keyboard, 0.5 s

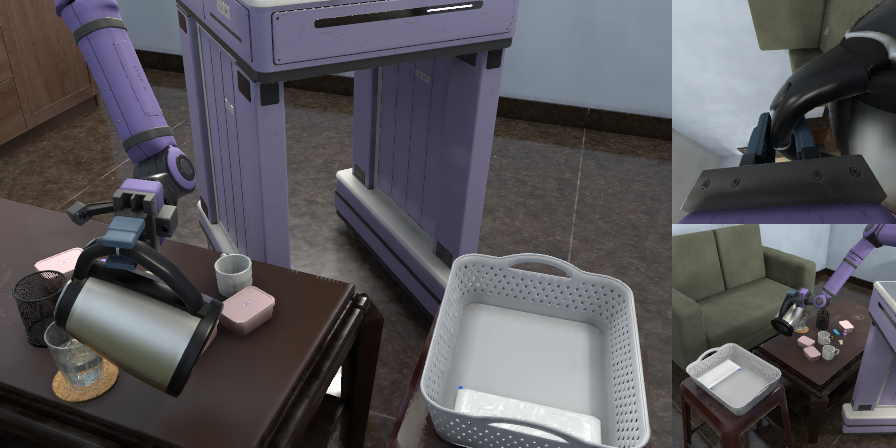R -276 481 706, -9 4 -100, -7 100 5, 24. Camera 1213, 0 53 85, 100 0 0

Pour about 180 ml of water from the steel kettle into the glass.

> d13 f7 s2 i1 j5 x24
